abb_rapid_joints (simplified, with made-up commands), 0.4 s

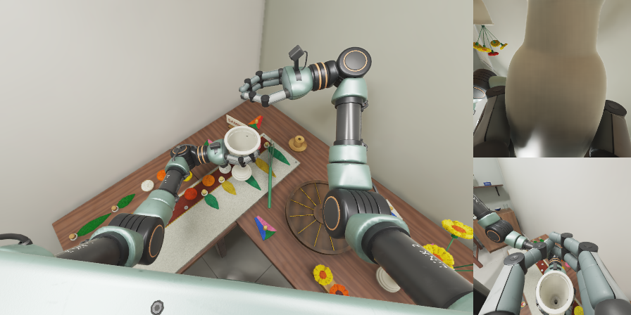R joints 39 -6 78 78 -105 25, 543 30 459, -21 96 -20, 98 22 -1, 0, tips 0 -4 144, 12 3 146, -12 4 146. L joints 21 -1 50 -76 84 -20, 545 0 249, 17 -96 20, 98 17 -2, 45, tips 0 35 144, 12 -24 145, -12 -30 145. Torso joints 854. Base. Camera 125 6 823, 54 6 -84, 12 -99 0
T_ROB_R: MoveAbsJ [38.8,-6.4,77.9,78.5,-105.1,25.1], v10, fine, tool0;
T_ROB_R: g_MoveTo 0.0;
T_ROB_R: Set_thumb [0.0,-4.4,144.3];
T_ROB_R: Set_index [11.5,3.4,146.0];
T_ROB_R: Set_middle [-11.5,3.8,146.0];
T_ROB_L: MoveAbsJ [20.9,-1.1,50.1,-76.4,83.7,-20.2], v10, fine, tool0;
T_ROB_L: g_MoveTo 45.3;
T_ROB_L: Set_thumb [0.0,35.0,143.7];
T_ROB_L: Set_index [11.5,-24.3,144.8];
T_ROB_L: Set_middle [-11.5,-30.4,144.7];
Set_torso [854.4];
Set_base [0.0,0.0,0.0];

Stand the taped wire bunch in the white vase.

T_ROB_R: MoveAbsJ [38.7,-6.3,78.2,78.5,-105.1,25.2], v300, fine, tool0;
T_ROB_R: Set_thumb [0.0,-4.3,144.0];
T_ROB_R: Set_index [11.5,3.2,145.5];
T_ROB_R: Set_middle [-11.5,1.9,146.0];
T_ROB_L: MoveAbsJ [20.7,-1.1,50.7,-76.6,83.6,-19.8], v300, fine, tool0;
T_ROB_L: g_MoveTo 30.0;
T_ROB_L: Set_thumb [0.0,9.4,137.7];
T_ROB_L: Set_index [11.5,-13.4,143.5];
T_ROB_L: Set_middle [-11.5,-4.9,136.7];
Set_base [-2.4,1.7,9.6];
